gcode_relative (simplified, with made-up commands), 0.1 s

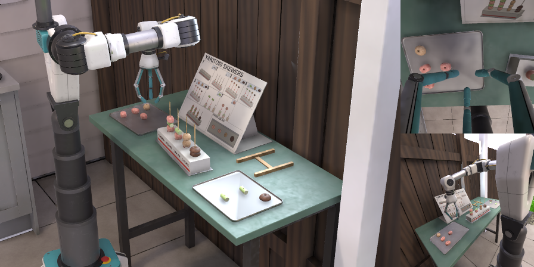R 388 141 122, -1 -1 -100, -37 -93 1, 39, tips 0 -27 199, 22 13 200, -23 13 199. Base. Camera -357 -2137 1156, 35 82 -45, 92 -40 -1

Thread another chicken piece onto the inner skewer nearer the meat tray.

G91 G1 X-1.1 Y17.2 Z-14.3 A0.0 B0.1 C0.4 S39.4
